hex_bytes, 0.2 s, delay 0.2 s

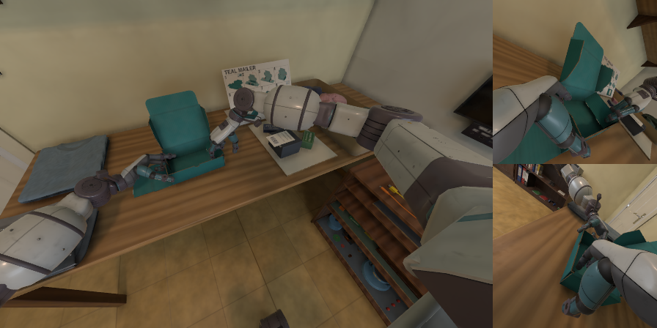R -102 528 524, -3 100 2, -91 -2 -42, 54, tips 21 7 153, 21 109 154, 9 54 93. L -318 530 444, 92 35 19, 21 -1 -98, 76, tips 22 5 154, 21 -130 152, 9 -54 93. Base. Camera 591, 0 75 66, 100 0 0

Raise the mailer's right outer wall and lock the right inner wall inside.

7FF7F480580B80180089D800800800800800800800800800800800800800800800619800800800800800800800800800800800800
